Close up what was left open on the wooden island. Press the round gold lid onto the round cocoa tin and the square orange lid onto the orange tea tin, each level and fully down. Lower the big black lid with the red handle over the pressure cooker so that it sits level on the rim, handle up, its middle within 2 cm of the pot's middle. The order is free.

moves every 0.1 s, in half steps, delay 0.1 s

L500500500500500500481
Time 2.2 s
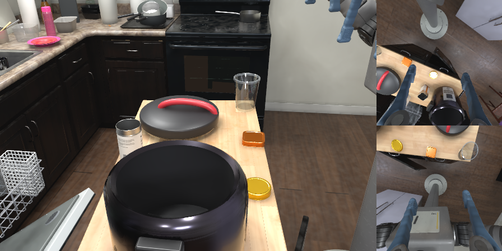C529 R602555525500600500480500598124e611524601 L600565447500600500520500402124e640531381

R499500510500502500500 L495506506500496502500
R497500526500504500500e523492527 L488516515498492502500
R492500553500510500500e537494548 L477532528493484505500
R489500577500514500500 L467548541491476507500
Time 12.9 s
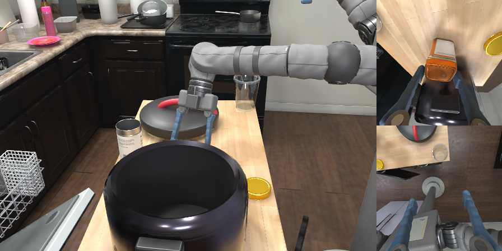C529 R597555562500600500504500600124e632527627 L497634446479587455590500457080e587571444

L500522500
L500524500
R498500500 L500526500
hold
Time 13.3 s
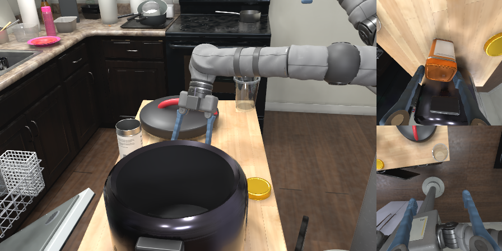C529 R597555562500600500504500600124e632527627 L497635446479586454591500458080e587572444

hold
L498522500
L500512500
L500500500
L500490500
L500482500
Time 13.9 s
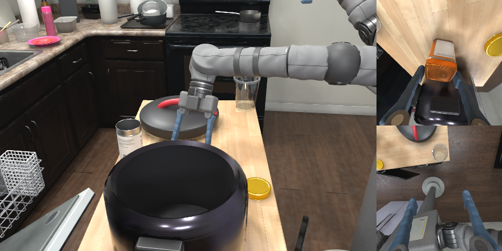C529 R597555562500600500504500600124e632527628 L497635446479586454591500458080e587571444

L500480500
hold
hold
hold
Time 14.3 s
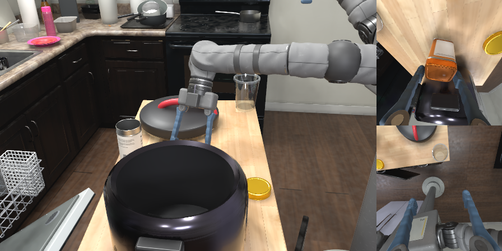C529 R597555562500600500504500600124e632527628 L497633446479587455590500457080e588570444

L500502500
L498510500
L500516500
L500516500500500500525
hold
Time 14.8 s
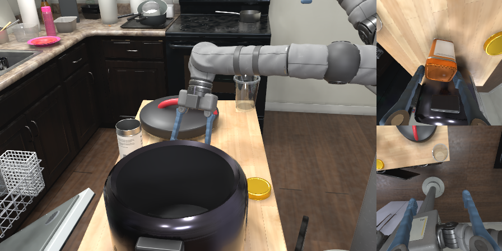C529 R597555562500600500504500600124e632527627 L496634446479587455591500457080e587571444

hold
hold
hold
hold
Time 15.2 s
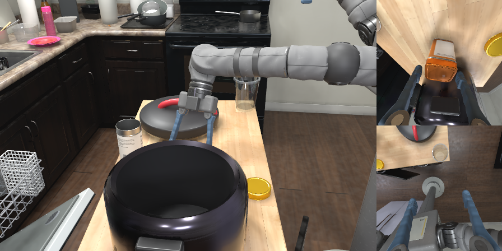C529 R597555562500600500504500600124e632527627 L496635445479587454591500458105e587572444

L500498500
L500482500
L500462500
L500436500
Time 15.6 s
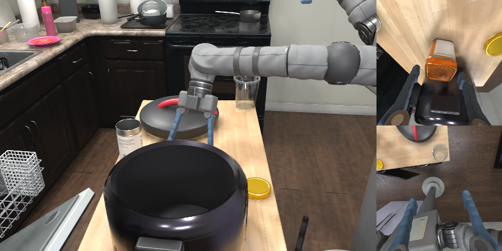C529 R597555562500600500504500600124e632527627 L496634445479587455590500457105e587571444

L500424500
L500428500
L502446502
L500470500
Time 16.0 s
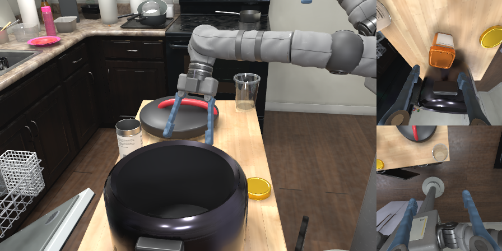C529 R597555562500600500504500600124e632527627 L496621446479587455590500457105e588565445

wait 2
L500500500
hold
L500498500
L500492500504496502500
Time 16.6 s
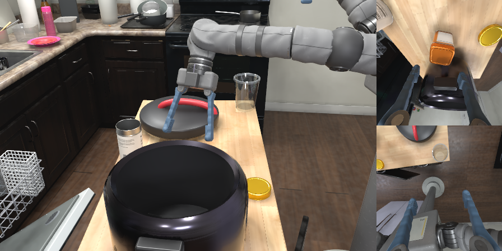C529 R597555562500600500504500600124e632527627 L497619446479587455590500457105e589564447

L500484500509492505500
L500474502517484508500
L500466502523478511500
L500460504527474513500
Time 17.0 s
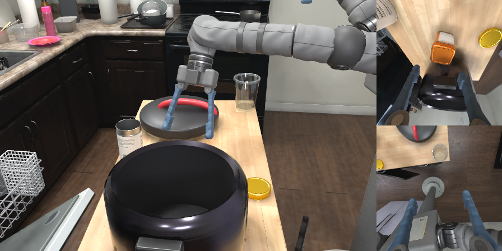C529 R597555562500600500504500600124e632527628 L496616446479588458592504462105e589562445

L497456506528472515500
L493458511530470516500
L488464517531470514500
L486472521531470514500
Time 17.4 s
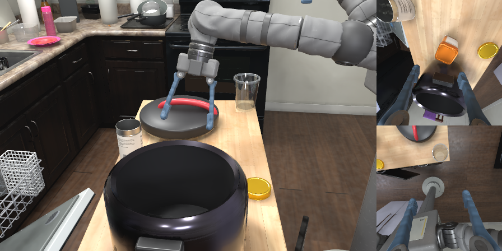C529 R597555562500600500504500600124e632527628 L496609447477592470596518480105e590558441

L483480524530470516500
L479486528530470516500
L474492531530470516500
L472496537530470516500
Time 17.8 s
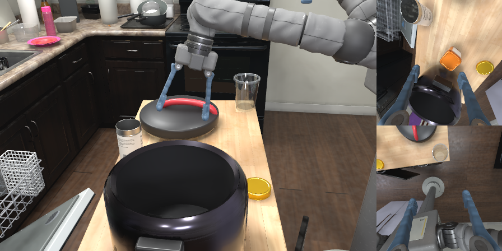C529 R597555562500600500504500600124e632527628 L493604451473595483596528503105e590558441

L469500539528470515500
L469500541530472516500
L467502543530472516500
L467502541530470518500
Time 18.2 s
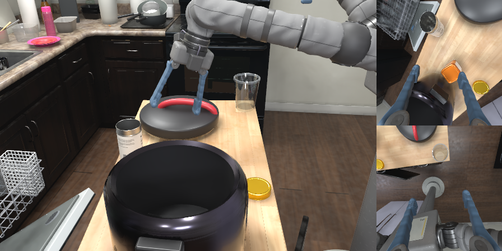C529 R597555562500600500504500600124e632527627 L488604458466594495590534527105e590560443

L467506541530470516500
L469512539530470516500
L470516535530470516500e497532459
L474520531530470518500
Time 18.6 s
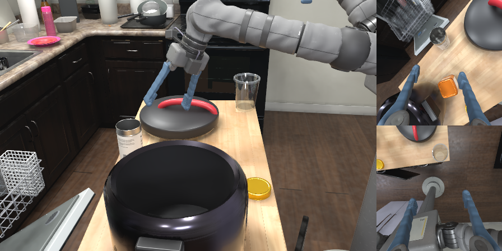C529 R597555562500600500504500600124e632527628 L482605465457590505579535550105e589562440

L475524529530472518500
L477526528530472518500
L477532528530470516500
L477534528530470516500
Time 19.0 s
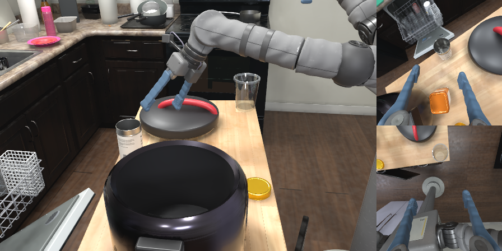C529 R597555562500600500504500600124e632527628 L478609471447584512565531569105e589569432

L479536528532470516500
L479534526530470516500
L479536524530470516500
L477536526530472516500
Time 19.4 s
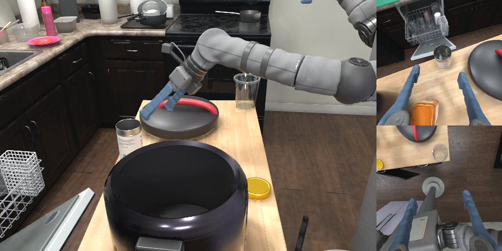C529 R597555562500600500504500600124e632527628 L474615475436575516547522585105e589577427

L477536526530472518500
L479532524528472515500
L483528522526476515500
L486522517521480510500
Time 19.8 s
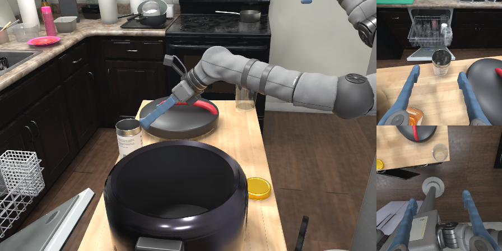C529 R597555562500600500504500600124e632527628 L470622480426566517529509595105e589585426

L491518511513486508500
L493508507507492505500
hold
hold
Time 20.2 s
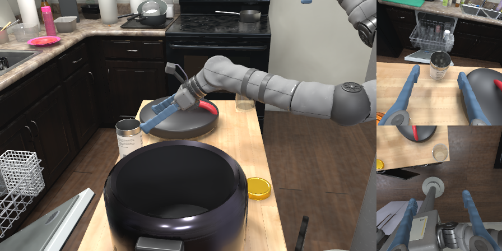C529 R597555562500600500504500600124e632527627 L468625483422560515520500598105e589590427

hold
L490506501500500504500
L477514503501500510500
L463522508502500516500
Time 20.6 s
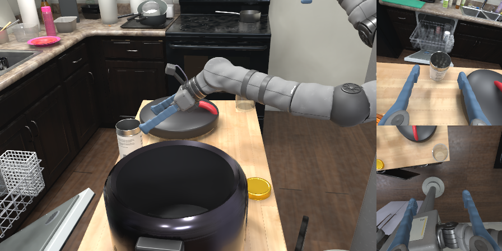C529 R597555562500600500504500600124e632527627 L467625483421559515519500598105e589591427

L454524511504500521500
L451526510506500521500
L452526511505500523500
L459522507504500521500
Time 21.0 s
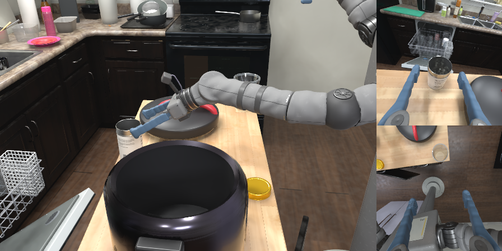C529 R597555562500600500504500600124e632527627 L458630484414549517519500598105e588596434

L467518506502500516500
L473512505501500510500
L479512506501500506500
L479512504
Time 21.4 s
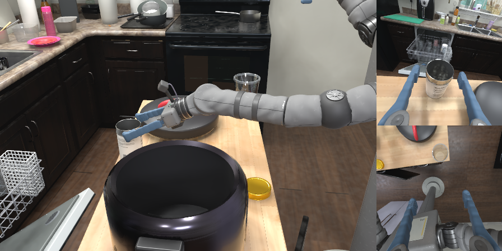C529 R597555562500600500504500600124e632527627 L452633486410541518520500598105e588600442

L482510502
L488504503
hold
hold
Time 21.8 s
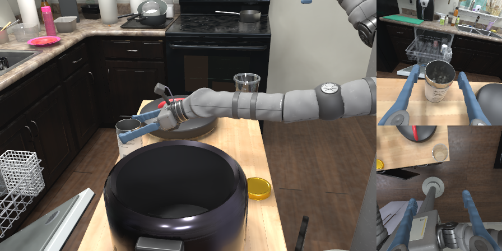C529 R597555562500600500504500600124e632527627 L450635486410540518520500598105e588599451

L500500500500500500466
L500500500
hold
hold
hold
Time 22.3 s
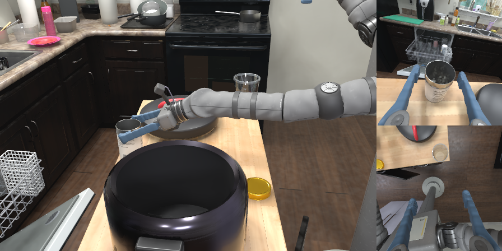C529 R597555562500600500504500600124e632527628 L450635486410540518520500598096e588599452

hold
hold
hold
L506492499
L516486498
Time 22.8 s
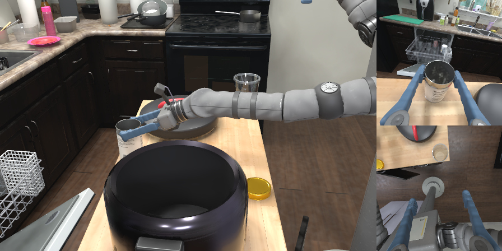C529 R597555562500600500504500600124e632527628 L450634486410540518520500598076e588599452

L531486493500504500500
L543492495500510500500
L545498493500512500500
L541500495500512500500
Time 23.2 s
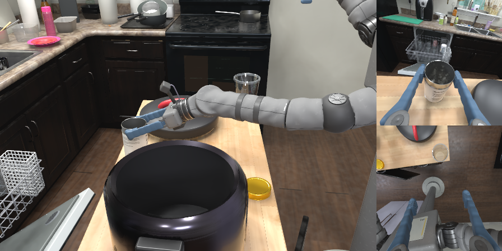C529 R597555562500600500504500600124e632527628 L455633485411540520522500597076e589601439

L528504497
L518510498
hold
hold
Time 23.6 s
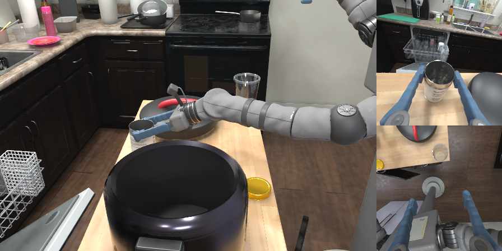C529 R597555562500600500504500600124e632527628 L460634485412540524526500597076e591604429

hold
hold
L502502500500500500529
hold
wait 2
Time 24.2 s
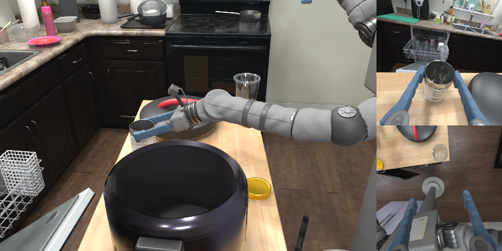C529 R597555562500600500504500600124e632527627 L460634485412540524526500597076e591605428

hold
hold
hold
hold
L502496498498502498500
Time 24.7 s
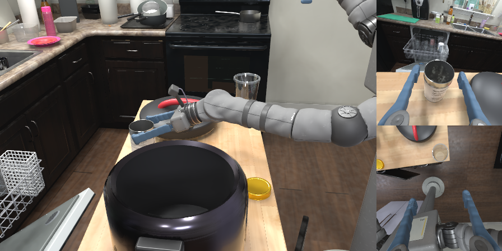C529 R597555562500600500504500600124e632527627 L461635485412540524526500596105e591605428

L510488497498504496500
L523478497495506489500
L535468494494510483500e499450460
L541464493494512479500e501438458
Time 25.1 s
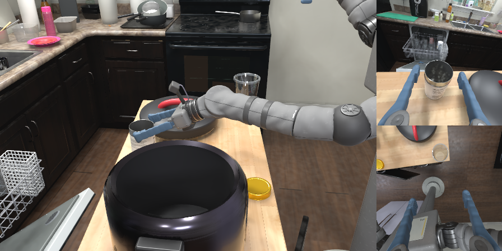C529 R597555562500600500504500600124e632527628 L463632484414544525529500596105e591602426

L543462493494514479500
L539466494494512481500
L531474495496510485500
L520482498497506490500
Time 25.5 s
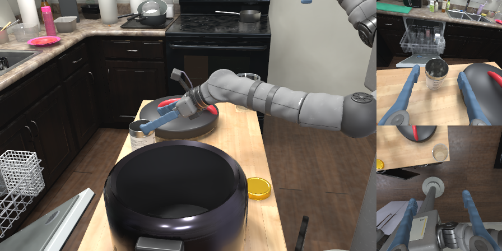C529 R597555562500600500504500600124e632527628 L470625483421554530536500593105e591592418

hold
hold
hold
hold
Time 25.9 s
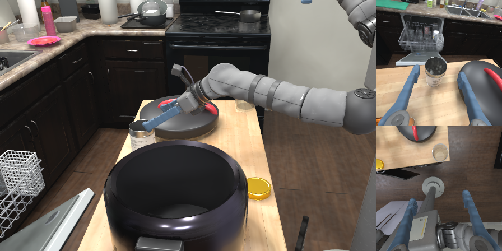C529 R597555562500600500504500600124e632527628 L472624483424557531537500593105e592589417

L515500492500502500500
L535500480500504500500
L559500462500508500500
L580498451500510500500
L597498443500512500500
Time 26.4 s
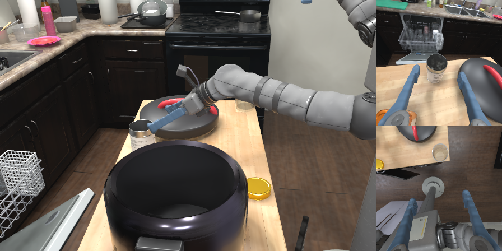C529 R597555562500600500504500600124e632527628 L477624480424557532539500592105e594590410

L606498438500514500500
L610498436500514498500
L612498434500514498500
L612498434500514498500
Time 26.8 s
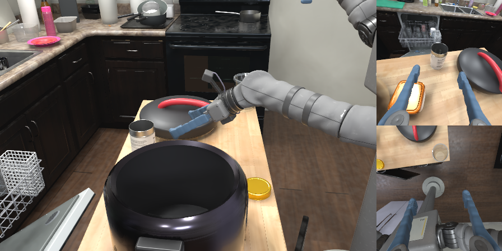C529 R597555562500600500504500600124e632527628 L496624469427557537546501589105e606591390

L612500434502514500500e597492408
L612502434502516500500
L612506436500516498500
L610516436500516498500
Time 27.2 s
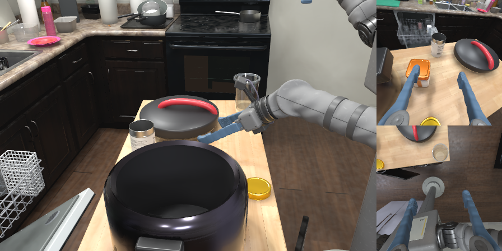C529 R597555562500600500504500600124e632527628 L516623457430556543553501585105e624590372

L606526438500514498500
L595540444502514500500
L580548455500512500500
L554550470
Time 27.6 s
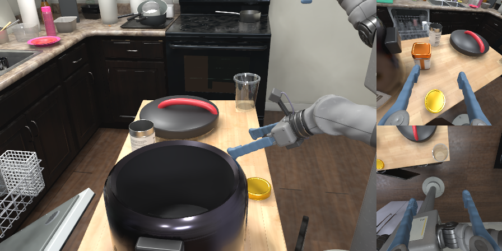C529 R597555562500600500504500600124e632527628 L535628446434556549560500580105e643590361

L528542483
L511528493
hold
hold
